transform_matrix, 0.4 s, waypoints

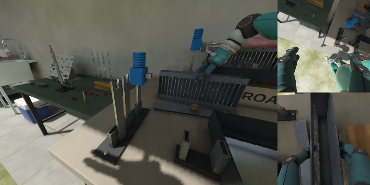R 646 -275 921, 21 45 -87, 90 -43 -1, 46, tips 0 -28 144, 12 35 146, -12 35 146. L 291 349 1263, 39 -19 -90, -15 -98 14, 126, tips 0 75 145, 12 -74 147, -12 -74 147. Base. Head 0 24. Camera 201 0 1055, 91 0 -41, 0 -100 0
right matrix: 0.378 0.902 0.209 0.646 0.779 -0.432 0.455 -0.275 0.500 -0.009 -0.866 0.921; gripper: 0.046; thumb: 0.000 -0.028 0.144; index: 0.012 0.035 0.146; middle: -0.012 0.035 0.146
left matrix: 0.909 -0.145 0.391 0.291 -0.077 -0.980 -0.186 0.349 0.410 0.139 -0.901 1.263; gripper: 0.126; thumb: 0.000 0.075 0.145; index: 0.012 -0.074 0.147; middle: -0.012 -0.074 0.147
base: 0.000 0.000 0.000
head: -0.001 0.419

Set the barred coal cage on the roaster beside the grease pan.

right matrix: 0.370 0.903 0.219 0.594 0.777 -0.430 0.459 -0.298 0.509 0.001 -0.861 0.996; gripper: 0.031; thumb: 0.000 0.005 0.130; index: 0.012 0.006 0.138; middle: -0.012 0.005 0.138
left matrix: 0.908 -0.145 0.393 0.290 -0.077 -0.980 -0.186 0.349 0.412 0.139 -0.901 1.264
head: 0.000 0.417
